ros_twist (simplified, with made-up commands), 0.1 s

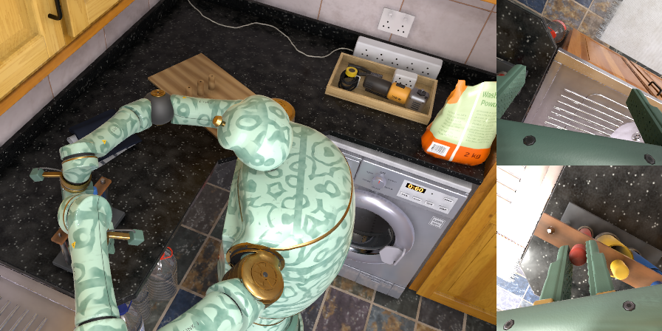R 540 42 193, 25 12 -96, 44 -90 1, 16. L 377 239 296, 0 0 -100, 0 100 0, 110. Base. Camera 85 732 1256, 2 -67 -75, -99 -13 9

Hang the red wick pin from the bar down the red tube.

right_twist: {linear: {x: 0.001, y: 0.006, z: -0.051}, angular: {x: 0.00, y: 0.00, z: 0.00}}
right_gripper: {position: 0.000}
left_twist: {linear: {x: 0.000, y: 0.000, z: 0.000}, angular: {x: 0.00, y: 0.00, z: 0.00}}
left_gripper: {position: 0.110}
cmd_vel: {linear: {x: 0.000, y: 0.000}, angular: {z: 0.00}}
